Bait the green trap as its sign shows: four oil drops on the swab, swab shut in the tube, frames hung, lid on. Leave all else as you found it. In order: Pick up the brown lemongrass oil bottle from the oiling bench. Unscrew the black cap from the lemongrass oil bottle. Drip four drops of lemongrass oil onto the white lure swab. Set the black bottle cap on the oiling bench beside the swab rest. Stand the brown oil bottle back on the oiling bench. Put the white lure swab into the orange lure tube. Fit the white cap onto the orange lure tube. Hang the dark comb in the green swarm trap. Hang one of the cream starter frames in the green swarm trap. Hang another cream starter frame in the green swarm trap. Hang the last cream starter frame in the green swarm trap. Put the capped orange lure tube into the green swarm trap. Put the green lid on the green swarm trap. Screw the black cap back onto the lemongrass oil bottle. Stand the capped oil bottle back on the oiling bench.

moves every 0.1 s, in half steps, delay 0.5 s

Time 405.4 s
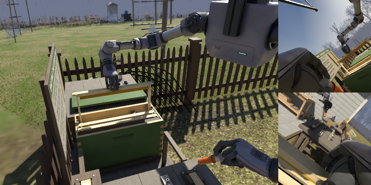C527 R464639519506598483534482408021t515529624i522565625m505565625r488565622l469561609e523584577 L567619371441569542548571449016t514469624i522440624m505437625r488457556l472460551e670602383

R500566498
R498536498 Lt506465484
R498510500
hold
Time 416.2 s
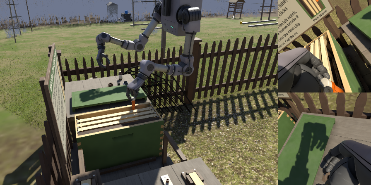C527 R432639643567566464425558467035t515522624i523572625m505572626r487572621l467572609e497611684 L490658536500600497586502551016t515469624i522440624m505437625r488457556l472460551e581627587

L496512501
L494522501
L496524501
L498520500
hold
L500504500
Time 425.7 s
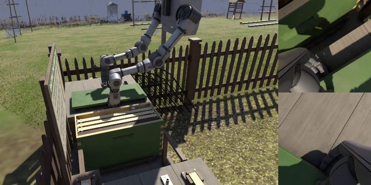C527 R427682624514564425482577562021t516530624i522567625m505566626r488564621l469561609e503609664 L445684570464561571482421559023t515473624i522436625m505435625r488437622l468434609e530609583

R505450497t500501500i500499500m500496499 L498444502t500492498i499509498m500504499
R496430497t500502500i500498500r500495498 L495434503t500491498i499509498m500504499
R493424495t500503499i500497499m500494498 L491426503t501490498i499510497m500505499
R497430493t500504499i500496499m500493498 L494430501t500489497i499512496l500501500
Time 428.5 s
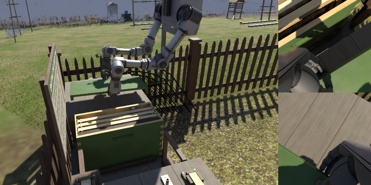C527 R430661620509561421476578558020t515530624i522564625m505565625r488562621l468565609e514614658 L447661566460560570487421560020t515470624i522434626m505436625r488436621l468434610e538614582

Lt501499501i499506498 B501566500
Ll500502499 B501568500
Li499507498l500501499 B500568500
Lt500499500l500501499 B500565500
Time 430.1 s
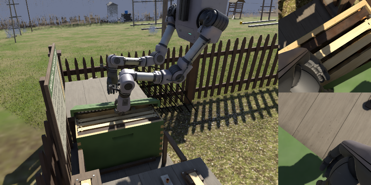C527 R448661564508560421476579557017t515530624i522564625m505560624r488564622l468565609e531614606 L465660510460560570487421560020t515473625i522440624m505436625r488436621l469437609e555614530

hold
hold
hold
hold
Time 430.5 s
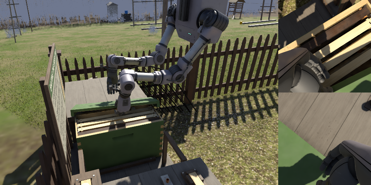C527 R448661565508560421476578557019t515530624i522564625m505564625r488564622l468565609e532614606 L465660511460559570487421560018t515469624i522436625m505436625r488436621l468435609e555614530

R504506511498504498500t500498500i500502500m500502500r500502500l500502500 Lt500503500i500497500m500497500r500497501l499497501
R508512522495508493500 Lt500507500i501493500m500493500r499494501l499494501
R509516528495510493500t500495500i500505500m500506500r499506500l499505500 L500500500r499494500l499493500
R510516526495510493500t500498500i500502500m500502500r500502500l500502500
R510516524495508493500t500496500i500504500m500504500r500504500l499504500 L498500500500502498500
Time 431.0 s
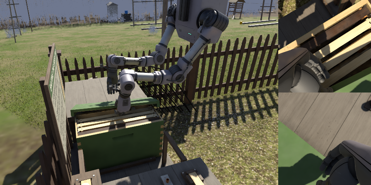C527 R448661565508561421477578558019t515530624i522564625m505564625r488564622l468565609e532614606 L465660511460559570487421560019t515470624i522436625m505436625r488436621l468435609e555614530

R508520526495508493500t500494500i501506500m500506500r499506500l499506500 L497502504501504496500r500499500
R503532515495506495500t500490500i501509500m500509500r499509500l498509500 L495502507501506496500
R502544502494502497500t500489500i501511500m500511500r499511500l498510500 L495500507501506496500
R503552496t500489500i501511500m500511500r499510500l498508500 L495500505501506496500
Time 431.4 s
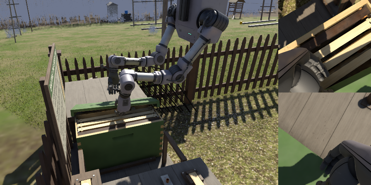C527 R450663569506558419483581556026t515526624i522567625m505568625r487568622l467568609e533616610 L465660511460559570487421560031t515476624i523430625m505430625r487430622l467429609e555614529

R501550496496500499500l499505500 L497502506501506496500
R501540496l499504500 L495502505501506496500
R500526498m500501500 L495500505501506496500
R500520498 L495500505501506496500
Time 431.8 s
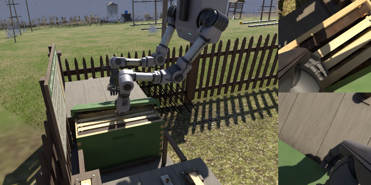C527 R451669573504555416489584554041t515519624i523575625m505575625r487575622l466576609e533618614 L464661512464560571487421560032t515477624i523429625m505429625r487429621l467428609e553612529

R500518498 L497502506501506496500
R500512498
L498500500
hold
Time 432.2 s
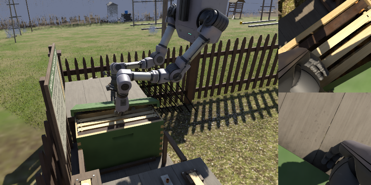C527 R451679572505552415490585552059t514510624i524584625m505584625r486584622l464584609e532617615 L463661513469561573487421560032t515477624i523429625m505429625r487429621l467428609e550610529

Rm500505500
Ri500499501m500505501l500499500 L500500502
R503502494500500500500 L499500508
R506500489i500499500m500506501 L499502516
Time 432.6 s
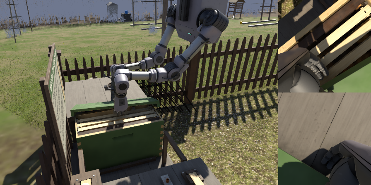C527 R451681572505553415490585552057t514510624i524584625m505581625r486584622l464584609e532617615 L463661514473561574488421560032t515477624i523429625m505429625r487429621l467428609e549609528

R507502485502500500500 L499502520
R507502483 L497502520m500501500r500501500l500502500
R507502481 L496502513500502500500t500496500i500503500m500505500r500504500l501505500
R507504481 L499502504t500493500i499507500
R507504481 Lt500491500i499509500m500505500r500504500l501505500
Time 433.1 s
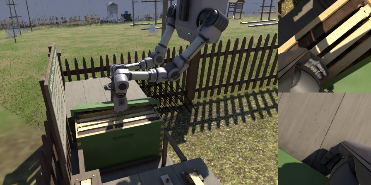C527 R451681571504553416490584553058t514510624i524583626m505582625r486584622l464584609e532617614 L463661515472561574488421560032t515477624i523429625m505429625r487429621l467428609e549609529

R507504481 L503502496t500497500i500503500m500505500r500504500l501504500
R507504483 Lt500498500i500503500m500504500r500504500l501504500
R507504485 L503502496t500498500i500501500m500501500r500504500
R506504489 Lt501486496i499507498m500502499
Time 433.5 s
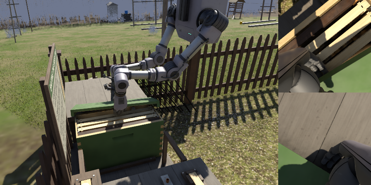C527 R452681568504555416489584554058t514510624i524583625m505584625r486584622l464583609e533616611 L462662519473561575488421560029t515475624i522431625m505432625r487431621l467431609e548609531

R506502491 Lt503473489i499514495m500506497r500502500
R505496495 L500496498t503475490r500505500l501505500
R502486500t501502500i500498500m500499500r500498500 L501492496t503478491i499512496l500502500
R501476506t501504500 L501488496t503480492r500504499
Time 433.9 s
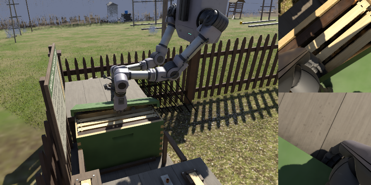C527 R452681565504555416489583554058t514510624i524583625m505584625r486584622l464583609e533616609 L462662519473561575488421560018t515470624i522437625m505438625r488436621l468436609e548609531

R496466510t501512499i499492500m500495499r500497500 L500484498t502485495i499509497m500504499l500502499
R492456513500498502500t501523497i499485499m500494499l500498500 L498482500500496502500t501495499i500504499m500502500r500501499l500501500
R487452514500496502500t502525495i499483498m500493498r500496499l500498500 L500484500500494500500t499500500i500501500m500501500
R486454510502494500500t502526492i498480497m500492498r500495499l500498500 L502488500500494500500t499500500
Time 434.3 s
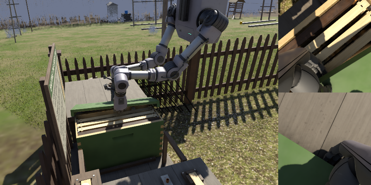C527 R453680564504554416489584554060t514510624i524583625m505586626r486584622l464585609e533616609 L462662519473561575488421560011t515465623i522439624m505439624r488438622l469437610e548609531

R485456505502492500500t501515495i499484497m500495499r500495499l500498500 L502492500500494500500r500501500
R482458499504492501500i499486498r500496500l500497500 L499494496500492500500t500500499i500503499m500501499r500501500l500501500
R479460492506490501500t500506498i499485497m500497500r500496500 L495496493498492498500t500501500i500502499m500500499r500499500l500501500
R475462483508490503500t501506498i499485497r500498500l500497500 L492494486498492498500t500502500i500501499m500499499r500499499l500500499
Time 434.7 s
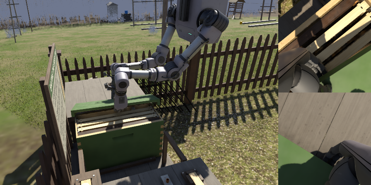C527 R453673567505554416489584553040t516526623i524582625m505580625r486581622l464583609e534617610 L463659518471561574488421560013t516465623i522437625m505437625r488438622l468436610e549609532

R475464481508492503500t502515494i498475494m500487498r500496500l500497500 L489492484500492500500i500502498m500499498r500499499
R479472482508494503500r500496500 L492496486500494500500
R484478487506496503500t502517493i498476494m500488498r500496500l500497500 L494498489500494498500m500501499l501503500
R491488492t503520490i498477494m500490498r500496499l500497500 Li500504499l501505500
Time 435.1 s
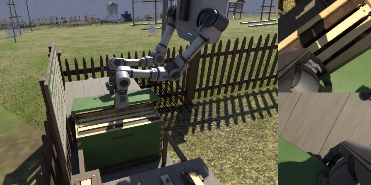C527 R450664568509556418486583555019t517542618i523576625m505575624r487576621l465580609e530614609 L463658518468561573485421559016t515467623i522435626m505437625r488437622l468434610e550610532

Rt503521490i498479494 L496494497i500501500m500498501l500501500
Rt502518492i498480495m500492498r500497500l500497500 L498496500498500500500t501494499i500502500m500499501r500501500
Rt502514494i499483496m500493498r500498500 Lt502489497i500506499m500501500r500502499l500502499
Rt501510496i499485496m500494498r500499500 Li499508498l500501500
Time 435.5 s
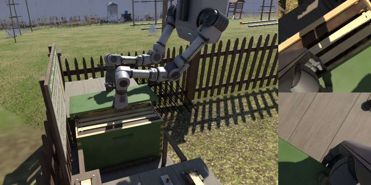C527 R446658564513560421481580557015t516541620i523571625m505570624r487572621l466577609e525610605 L462658515464561571482421559020t515469623i522434625m505435624r488435622l467431609e549610531

Rt501507498i499486497m500495499l500498500 Lt501492498i499509498m500503499r500503499
Rt501503499i499489498m500496499 L498496500t500495499i499506498m500502499r500502499
R498496500502498500500t501502500i499490498m500497499 Lt500497500i500506499 B499508500
Rt501500500i499491498r500500501 Lt500498500i500505499m500501500l500501500 B498523500
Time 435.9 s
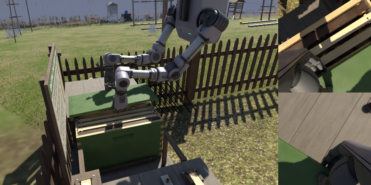C527 R445657564513560421481580558014t516541620i523571625m505569625r487571621l466574609e524610605 L461658515464561570481421559020t515467623i522432625m505433625r488435622l467429610e549610531

Rl500499500 Lr500501500 B497539500
Rm500497499 Lt500499500i500504499 B496550500
Rt500503499r500497499l500499500 Lt499500500m500501500l501500500 B496555500
Rt500505499i499490498r500496499 Lt500501500i500503499m500499500l501500500 B496554500
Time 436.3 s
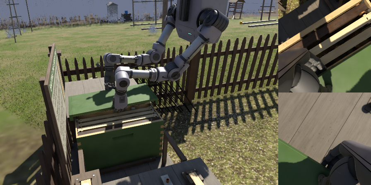C527 R445657563514561422481579558015t517540621i523571626m505570625r487571621l467572609e525610604 L462658514464561571481421558018t515466623i522432625m505434625r488434622l467428610e550610530

Rt500505498l500499500 Lt500502501l501499500 B496546500
Rt501507498i499488498m500495499r500498499 Li500503500l501499500 B497534499
Rt501506498 Lt500499499i499506499m500502499l501500500 B499516499
Rt501505498l500499500 Lt501495498l500499500
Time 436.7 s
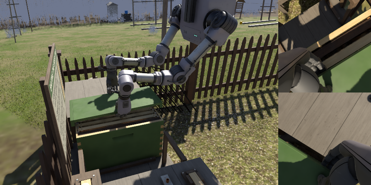C527 R453657545514561422481579558016t517539621i523571626m505569625r487571622l467572609e532610586 L470658496464561570481421558019t515466623i522431625m505433625r488434622l467427610e558609512

R493496507t500502499i499490497r500499500 Lt501497499i500506499l500499500
R498498502502500500500t500499500i500492498m500497498 Lt500497499
Rt500498501i500493499m500498499 Lt501494498i499508498m500503499r500503499
Rm500498499 Lt501493498l500499500
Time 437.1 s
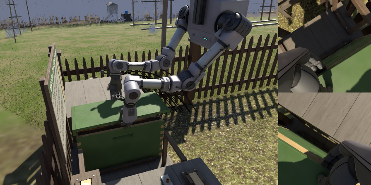C527 R460658530514560421481579558015t517539621i523570626m505569626r487570622l467571609e539610572 L476658481464561570481421559022t515468624i523430626m505432625r487433622l466426610e564610497

Rt501504499i500492498m500497499 Lm500504499
Lr500504499
Rt501503499i500493498l500499500 Ll500499500
Rt501501500r500499500
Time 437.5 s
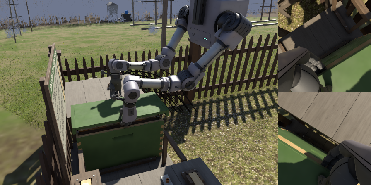C527 R459657532513561422481579558016t516538621i522570626m505569625r487570622l467571609e538610573 L475658482464561570481421559019t515466623i522431625m505432625r487433622l466424610e563609498

Rt501502500 L498500500500500500500
R496500501t501503499 L496502499t500495499l500498500
R494506501500500502500 L496508501500500502500
R492510501499500504500 L494510501t500496499m500503499
R494512501499500504500 L496512501497498504500i500506499l500499500
